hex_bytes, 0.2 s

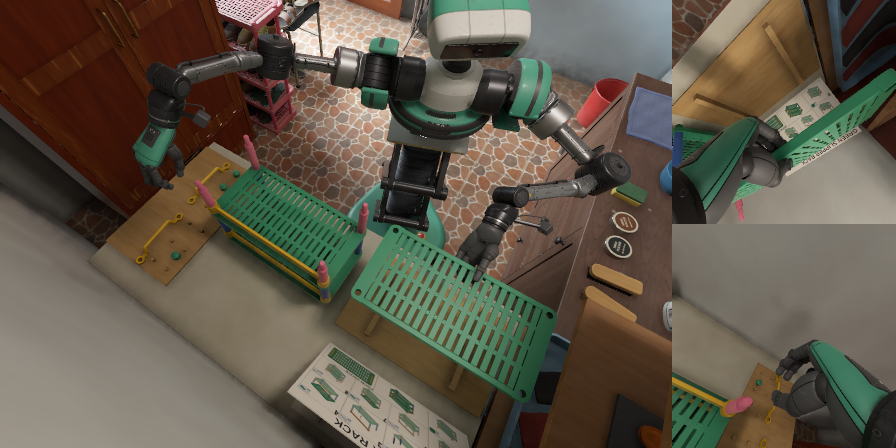R -381 641 453, -2 100 -2, -58 -3 -81, 22, tips 15 28 124, 24 65 125, 6 65 126, -10 40 66, -22 39 60. L 325 724 234, -52 -25 -82, 13 -97 21, 0, tips 16 -42 122, 21 -55 123, 3 -56 124, -12 -56 121, -26 -60 109. Base. Camera 1820, 1 89 46, 100 -1 0

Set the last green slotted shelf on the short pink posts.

800800800800800800C54800800800800800800800800800800800800800800800803A15895800800800FF4800800800800800800800800800800800800800800800800800800
